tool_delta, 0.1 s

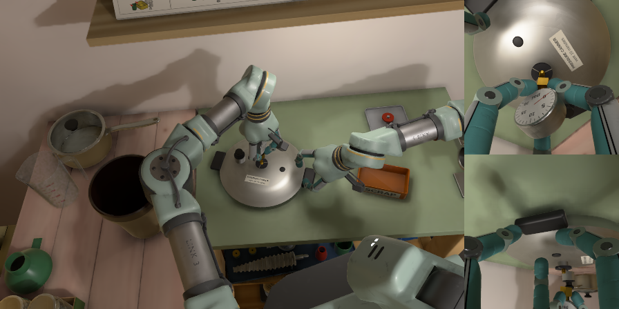R 108 915 574, -44 83 33, -85 -28 -45, 42, tips 0 -34 148, 23 13 146, -23 13 147. L -13 860 610, 0 100 0, -41 0 -91, 14, tips 0 16 146, 12 -8 146, -14 -7 146. Base. Camera 962, -8 82 57, 99 10 0

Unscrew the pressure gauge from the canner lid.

R481515487504506506512t500495499i505502500m495503500 L499526481500500511486t500486493i483512488m518510489 B500500500
